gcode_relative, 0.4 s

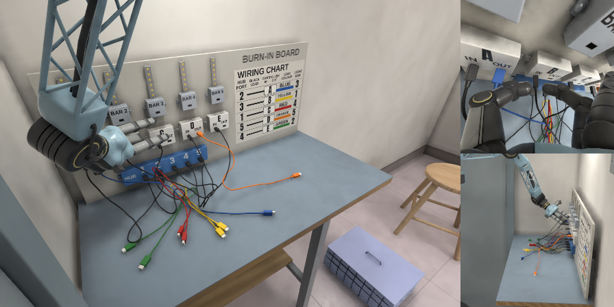R 795 541 160, 80 -12 -58, 18 -89 43, 16, tips 0 -20 157, 30 124 158, 0 19 160, -30 123 158. Camera 146 393 505, 83 -22 -51, -27 -96 -3

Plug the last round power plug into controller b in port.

G91 G1 X-12.8 Y0.6 Z11.6 A0.1 B0.2 C0.3 S25.0
M100 (thumb) 0.0 -4.4 -0.1
M100 (middle) 0.0 1.6 -0.3
